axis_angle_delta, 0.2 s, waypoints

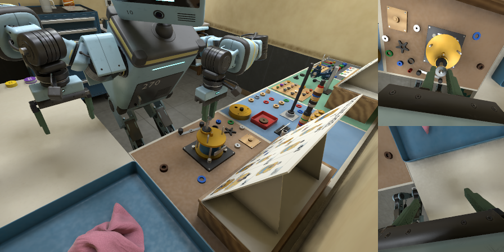R 295 -439 211, 0 0 -100, 0 -100 0, 110. L 466 -36 159, 0 1 -100, 0 -100 -1, 26. Base. Camera 862 -513 577, -57 55 -61, 66 75 6

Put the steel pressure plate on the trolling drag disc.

left position: 0.0 0.0 -0.9; rotation: -0.03 -0.03 1.00 0.6; gripper: 1.7
base: -0.1 0.0 0.0
